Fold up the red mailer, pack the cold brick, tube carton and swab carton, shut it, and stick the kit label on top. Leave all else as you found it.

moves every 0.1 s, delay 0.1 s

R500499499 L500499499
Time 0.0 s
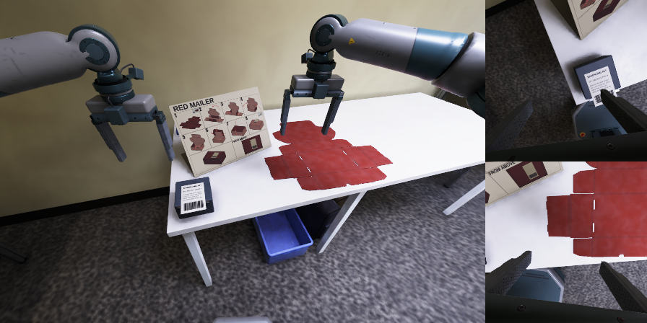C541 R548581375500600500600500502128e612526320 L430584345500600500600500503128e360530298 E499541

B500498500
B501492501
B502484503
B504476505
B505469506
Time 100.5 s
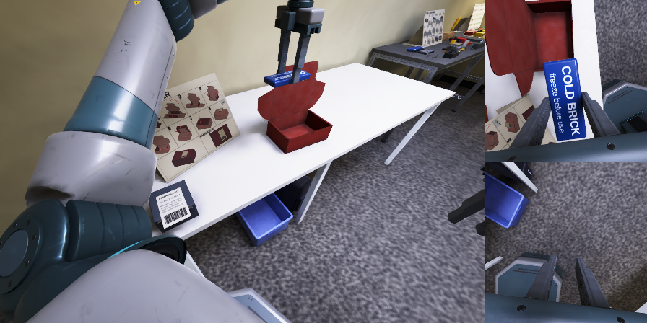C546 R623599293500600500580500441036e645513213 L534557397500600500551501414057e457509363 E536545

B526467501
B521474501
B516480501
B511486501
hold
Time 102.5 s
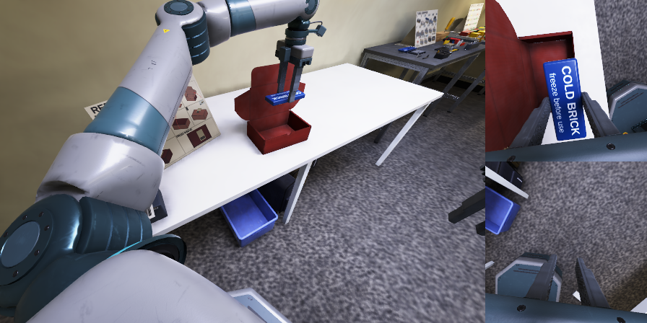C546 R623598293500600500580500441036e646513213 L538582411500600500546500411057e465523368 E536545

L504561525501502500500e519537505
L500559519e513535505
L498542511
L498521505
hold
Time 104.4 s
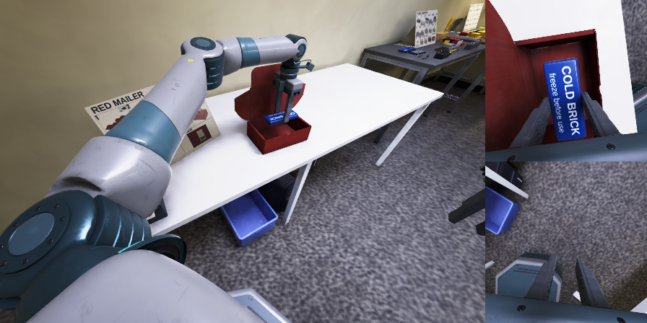C546 R623598293500600500580500441036e646513213 L540609422500600500543500410057e472539370 E536545

L499545499
L499545499e504525501
L499543499e506522500
L499536499
L500526499
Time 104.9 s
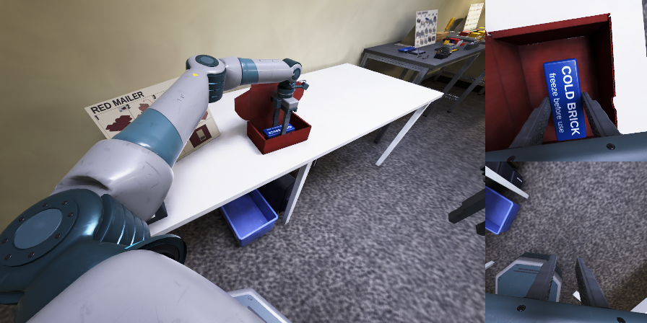C546 R623598293500600500580500441036e646513213 L540628422500600500543500410057e472549371 E536545

L499514499
L499506499500500499517
hold
hold
hold
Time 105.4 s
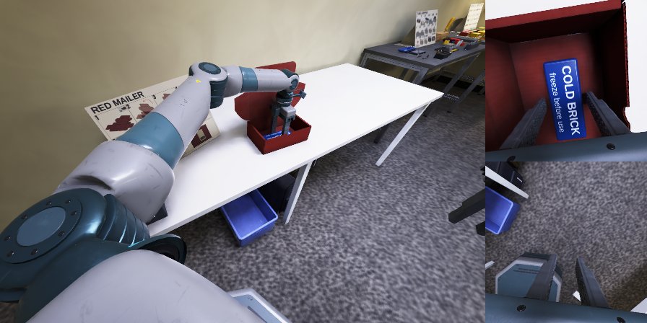C546 R623598293500600500580500441036e646513213 L540636422500600500543500410074e472552372 E536545

hold
hold
L499476499500499500500
L499453498500497500500
L500435497500494500500
L500431494500491500504e504465497
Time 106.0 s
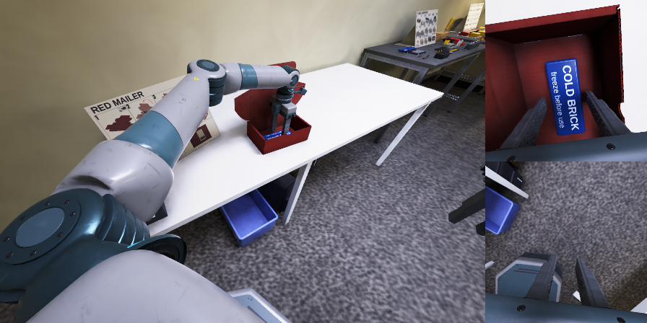C546 R623599293500600500580500441036e646513213 L540630422501600500544500410074e471549371 E536545

L502432490500489501500e505463494
L503433485500488501505e503463493
L506435477500488500500e501465493
L507437472500488500503e501466492
L508439468499488500500e502468491
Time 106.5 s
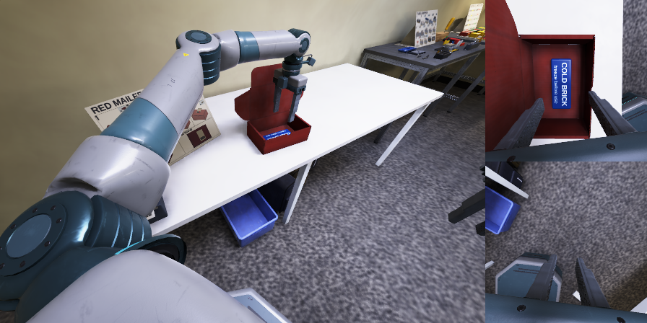C546 R623599293500600500580500441036e646513213 L541601417500600500557500418084e470533370 E536545

L508443468499489500500e505470491
L506460476
L503479487500496500500
hold
hold
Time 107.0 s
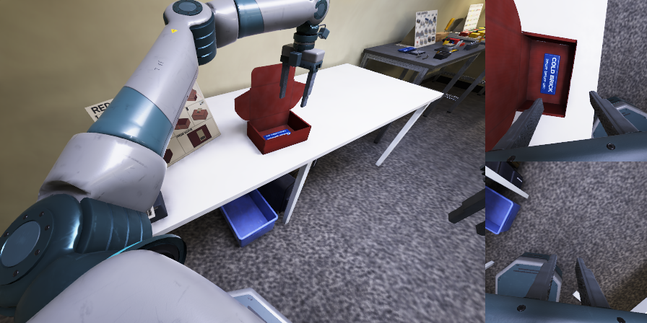C546 R623598293500600500580500441036e646513213 L545581407500600500568500426087e469522367 E536545

hold
hold
B498502499
L499499499 B493506497
B486513494
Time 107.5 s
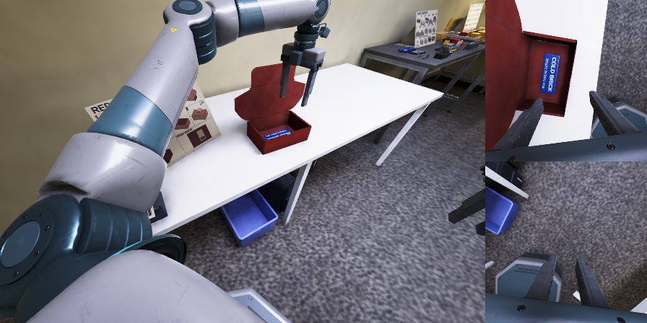C546 R623599293500600500580500441036e645513213 L545581407500600500568500427087e469521366 E536545

B478520490
B471527487
B466532485
B461537482
B457541480
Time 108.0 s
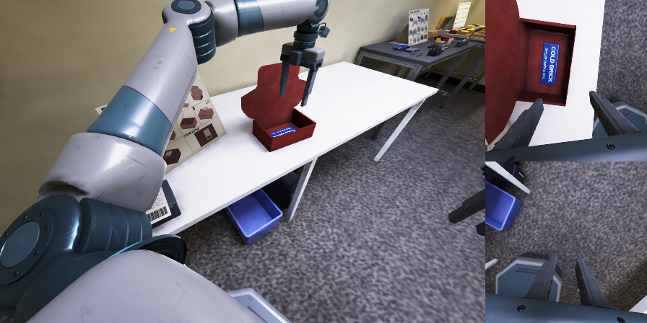C546 R622598293500600500580500441036e645513213 L544581406500600500568500427087e468521367 E536545

B453544479
B451545478
B451546477
B452546477
B453545478
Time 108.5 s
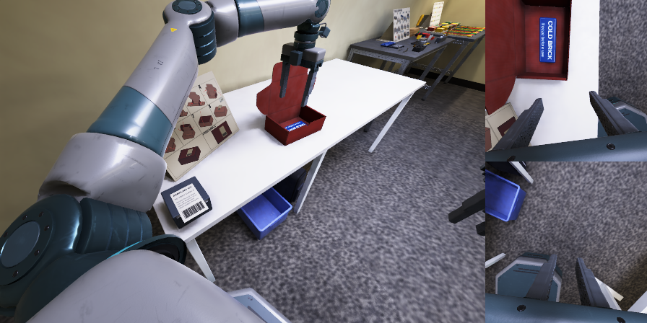C546 R623598293500600500580500441036e642513211 L545581406500600500568500427087e467521366 E536545

B455542480
B459539482
B464534484
B469529486
B476522489
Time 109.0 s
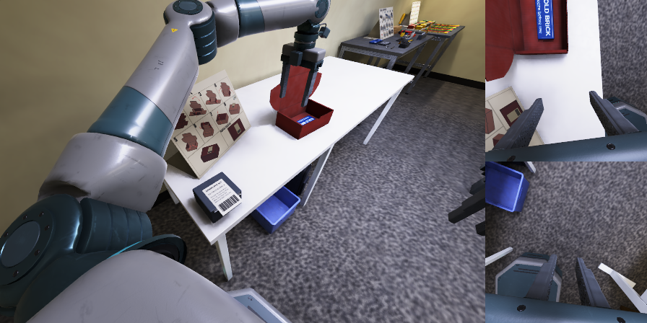C546 R623598293501600500580500441036e646513213 L545581407501600500568500427087e470522367 E536545

B483516492
B490509495
B496505497
B498507496
B496517492
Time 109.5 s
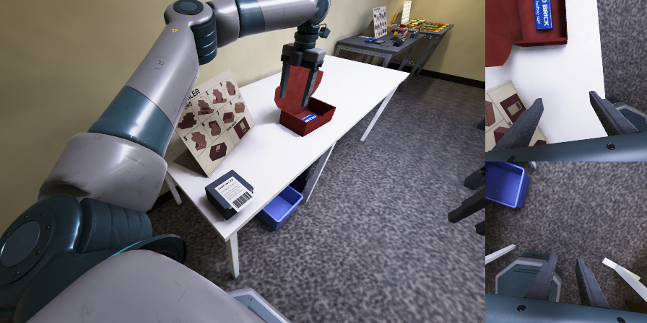C546 R623598294500600500580500441036e646513213 L545581407501600500568500427087e470522367 E536545

B494528487
B491538482
B489546479
B488553475
B488558472
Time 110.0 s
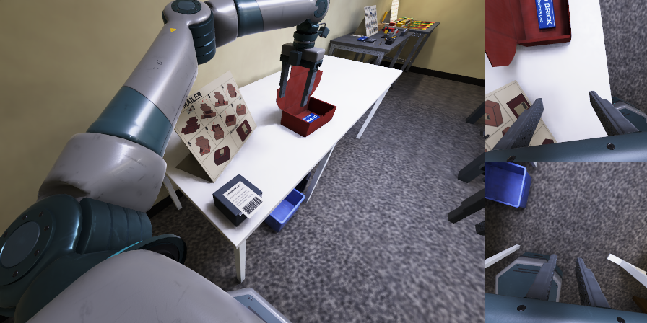C546 R622598293500600500580500441036e645513213 L544581407500600500568500427087e468521367 E536545

R500500500 B487562470
B486564469
B486565469
B486564469
B487561471
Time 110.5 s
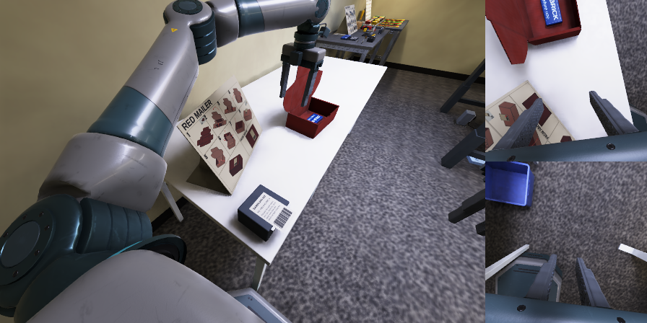C546 R623598293500600500580500441036e646513213 L545581407500600500568500427087e469521367 E536545

B488557473
B489551476
B490543479
B492534483
B494525488
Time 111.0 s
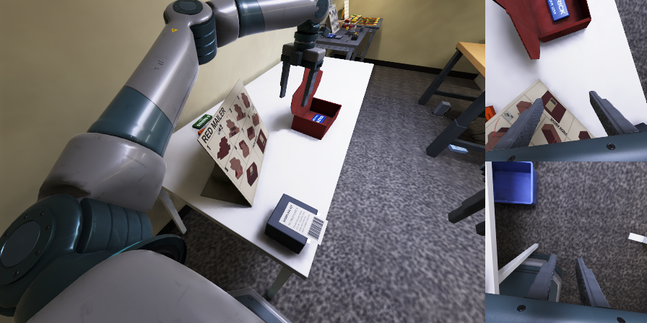C546 R623598293501600500580500441036e646513213 L545581407501600500568500427087e470521366 E536545

B496515493
hold
hold
L501476498 B500500500
L499454499
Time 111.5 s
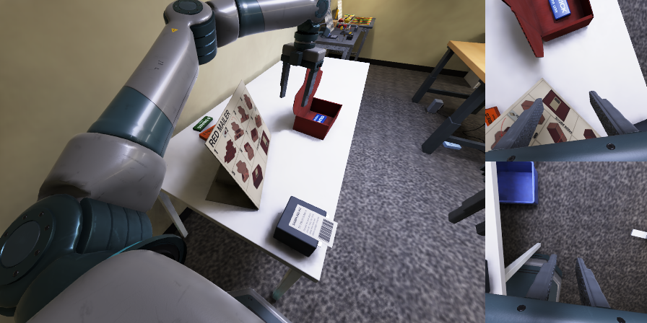C546 R623599293500600500580500441036e646513213 L545581407500600500568500427087e469521366 E536545

L495437500500499500500
L490435501500498500500e514473486
L478443505500498500500e503475488
L464453511500497500500
L449469516
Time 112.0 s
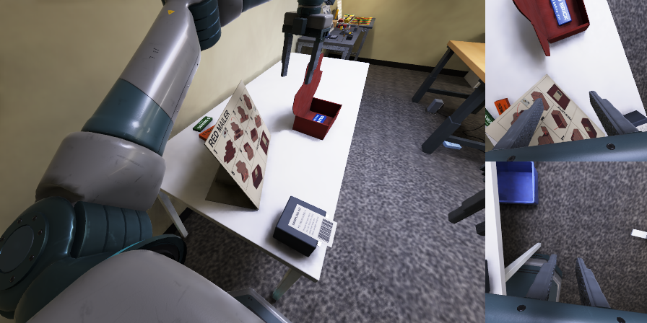C546 R623599293500600500580500441036e646513213 L542559407501600500569500428087e472512362 E536545

L440482519500497500500
L436492520
L435497520500498501500e459502505
L436499520500498501500e460503503
L436499520500497501500e463504502
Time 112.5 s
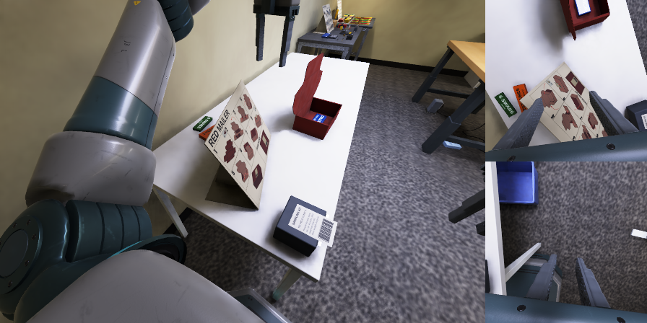C546 R623598293500600500580500441036e646513213 L518551415501600500572500430087e456510363 E536545

L436499520e464506501
L435499520500497500500e467506501
L435499520e470507500
L435499520500497500500e473507500
L436501520e475507499
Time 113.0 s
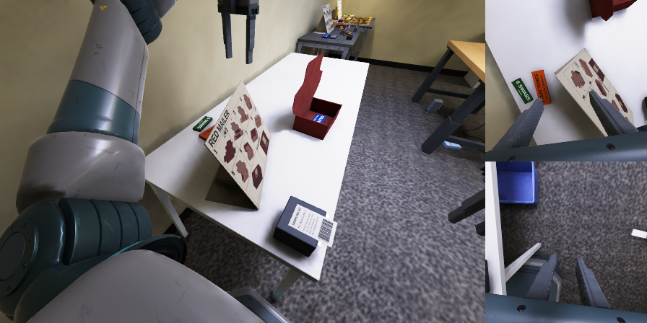C546 R623599293500600500580500441036e646513213 L491551424501600500574500433087e438512363 E536545

L438505519500497501500e478508499
L442516518e477513501
L449529516500497501500e475519501
L463545511e473526503
L477556506501498501500e473529503
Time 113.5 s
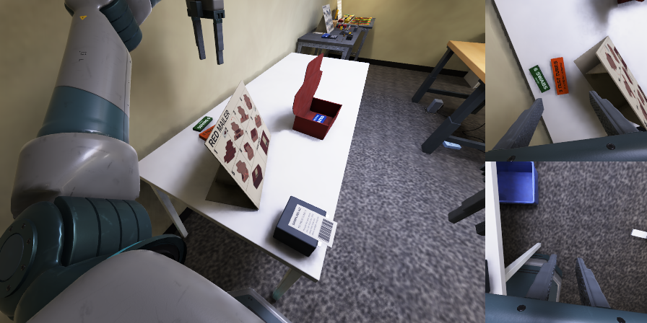C546 R623599293500600500580500441036e646513213 L466556433500600500577499436087e426516363 E536545

L489562502e476530503
L496564500501499500500e480530503
L499565498e484530504
L501566498e488529504
L501566498e491529504
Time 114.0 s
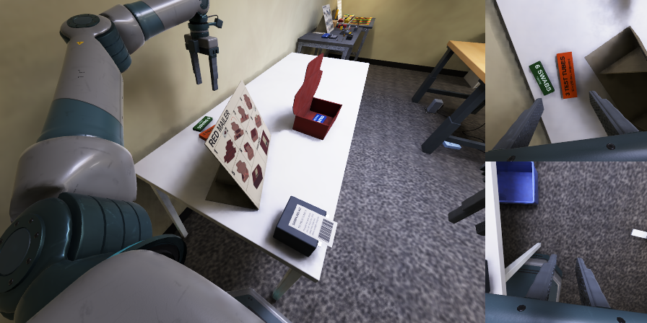C546 R623598293500600500580500441036e646513213 L460582435499600500578501437087e415528363 E536545

L502565497e494527504
L502565497e497525504
L503565497
L503565497
L503562496
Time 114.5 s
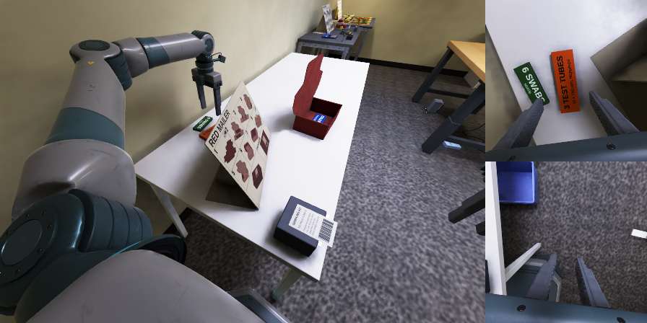C546 R623598293500600500580500441036e646513213 L461610435499600500578501438087e412539365 E536545

L502543497
L501522498
hold
hold
hold
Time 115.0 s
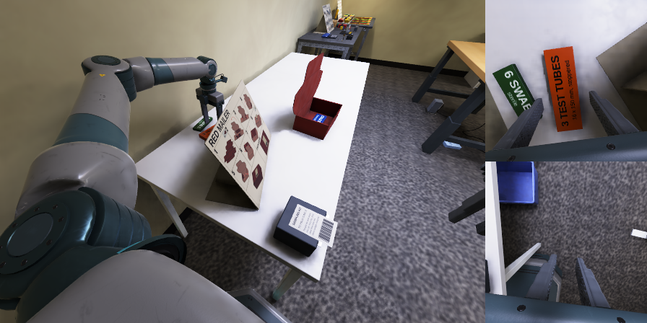C546 R623598293500600500580500441036e646513213 L461628434500600500578500438087e412547365 E536545

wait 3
L501498499
hold
hold
L500510499500500500492
L500521499
L500525499
L500520499
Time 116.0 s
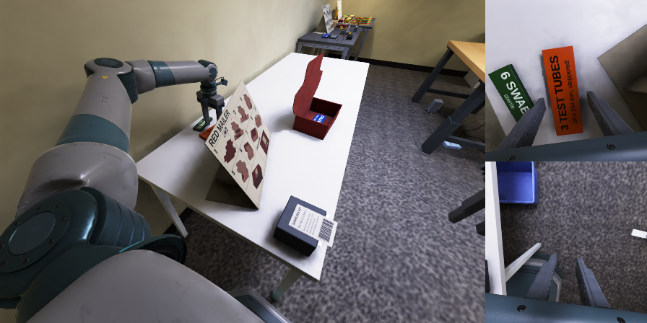C546 R623598293500600500580500441036e646513213 L462632434500600500578500438079e412548366 E536545

L500511498
hold
L500500499500500500500
L500499499500500500472
hold
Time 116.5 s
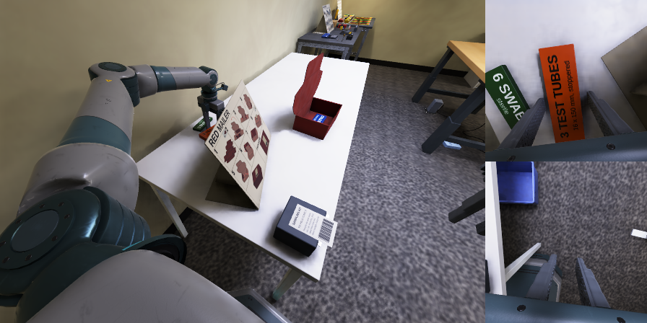C546 R623598293500600500580500441036e646513213 L462636434500600500578500438078e413550366 E536545

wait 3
L500498499500500500495
hold
hold
L501477499e502490500
L501455499e500480498
L500438499e500475498
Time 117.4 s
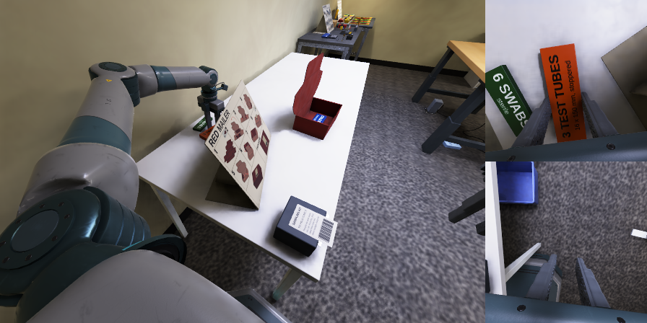C546 R623598293500600500580500441036e646513213 L462635434500600500578500438054e413550366 E536545

L499434498e502474498
L499433499
L499433500
L500434500
L500434499
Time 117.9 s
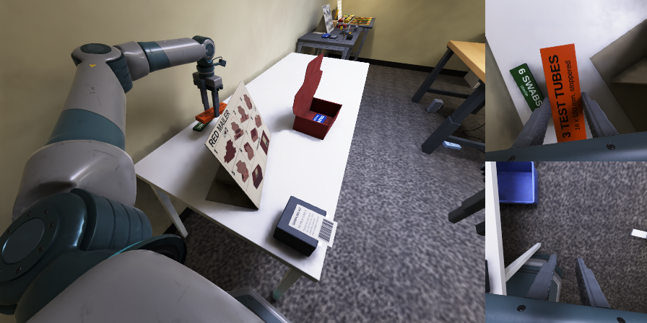C546 R623598293500600500580500441036e646513213 L461608435500600500578500437054e412539364 E536545

L504434497e516473501
L509435496e520470500
L515435494
L519437493
L523439492
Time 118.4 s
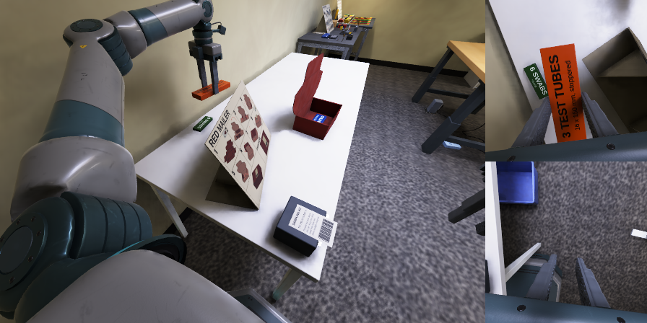C546 R623598293500600500580500441036e646513213 L464581434500600500578500438054e417528364 E536545

L528441490
L534445488e539471500
L541452486e542472499
L549463484e543477499
L555475482e543483500
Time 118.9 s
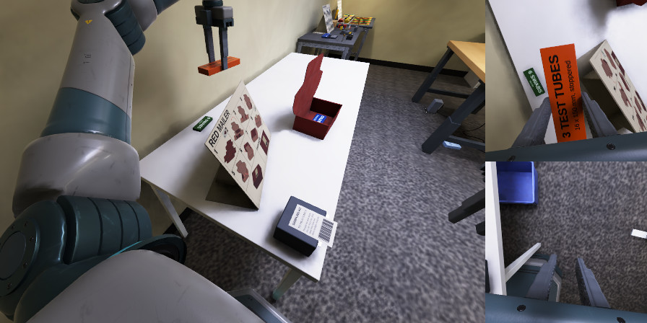C546 R623598293500600500580500441036e646513213 L476557430500600500578500437054e430516363 E536545

L559486481
L561494480500499500500
L562501479
L561506480
L561511480e540501500
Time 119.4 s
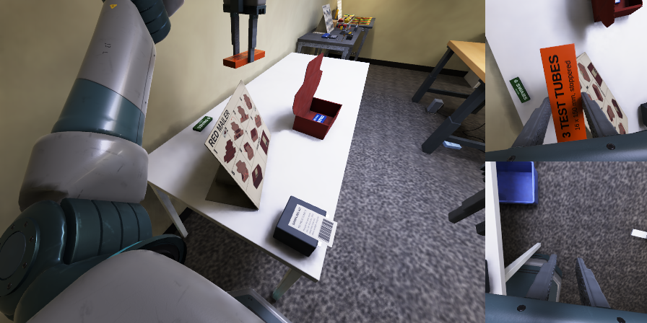C546 R623598293500600500580500441036e646513213 L498551424499600500578500438054e446511364 E536545

L557513481
L540511486
L520505492
hold
hold
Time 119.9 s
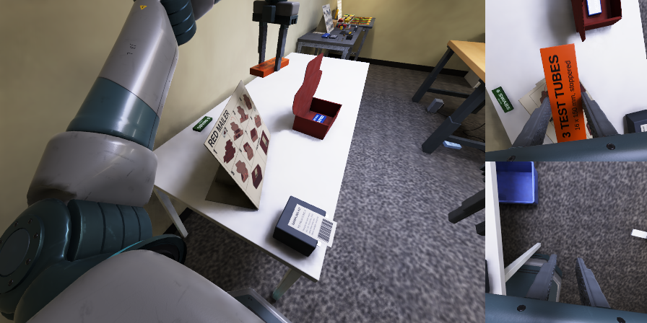C546 R623599293500600500580500441036e645513213 L521556417499600500579501438054e459511364 E536545

hold
hold
hold
hold
L499500499
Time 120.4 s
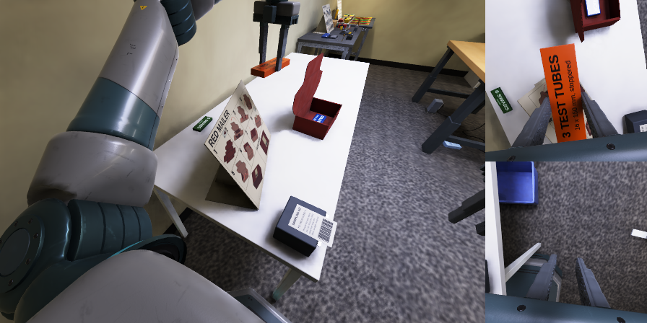C546 R623599293500600500580500441036e646513213 L522556417500600500579500438054e459511364 E536545

hold
hold
B501498500
B503491500
B505480500
B508470499
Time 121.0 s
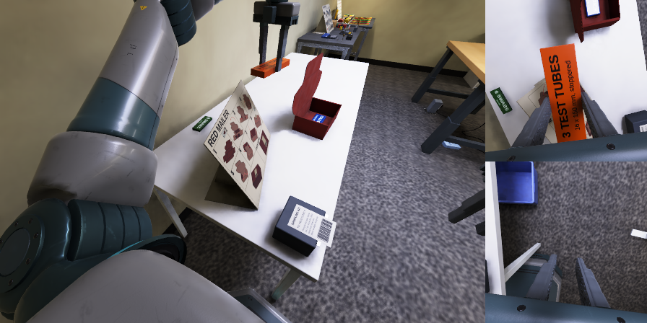C546 R623598293501600500580500441036e647513213 L522556417500600500579500438054e460512363 E536545

B511461498
L502498497 B513453498
B515446499
B516441499
B517438499
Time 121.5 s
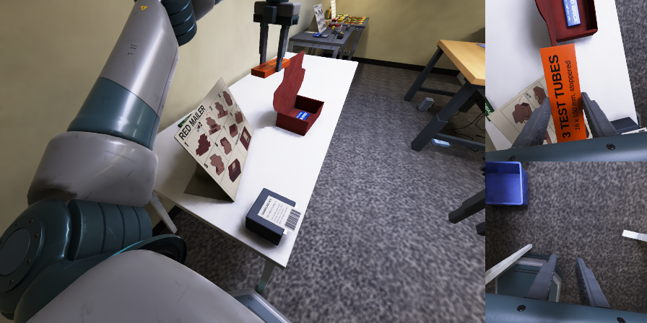C546 R623599293500600500580500440036e646513213 L522556417500600500579500438054e459512364 E536545

B517436498
B518436498
B518437498
B516440498
B515445498
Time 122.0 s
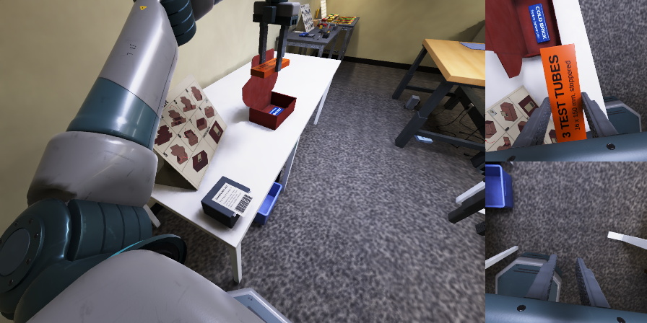C546 R623599293500600500580500441036e646513213 L521556417500600500579500438054e458512364 E536545

B513452499
B511460499
B509469499
B506478499
B503488500
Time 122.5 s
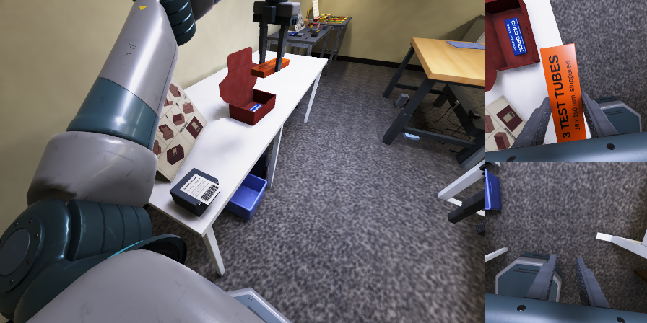C546 R622599293500600500580500441036e645513213 L521556417499600500579501438054e458512364 E536545

B503497500
B508500500
B517499500
B527498500
B535497500
